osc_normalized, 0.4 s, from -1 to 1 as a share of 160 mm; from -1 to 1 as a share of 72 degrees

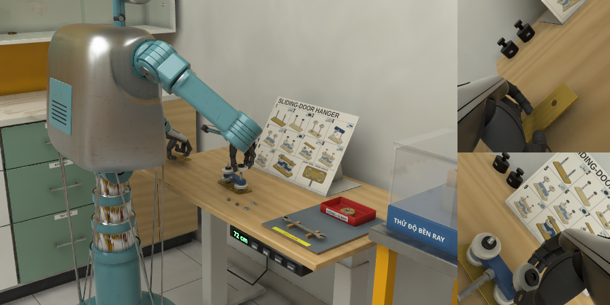R 424 -153 91, 0 0 -100, 99 17 0, 41, tips 15 19 124, 21 75 125, 4 75 125. L 406 231 18, 0 -1 -100, -100 1 0, 17, tips 17 -25 106, 17 -68 108, 6 -45 63. Base. Camera -743 -1645 749, 57 76 -31, 80 -60 0

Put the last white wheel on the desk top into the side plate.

[0.000, 0.001, -0.052, 0.000, 0.000, 0.000, 0.47, 0.000, 0.000, 0.000, 0.000, 0.000, 0.000, 0.000, 0.000, 0.000, 0.000, 0.000, 0.000, 0.000, 0.000, 0.000, 0.97, 0.000, 0.000, 0.000, 0.000, 0.000, 0.000, 0.000, 0.000, 0.000, 0.000, 0.000, 0.000]
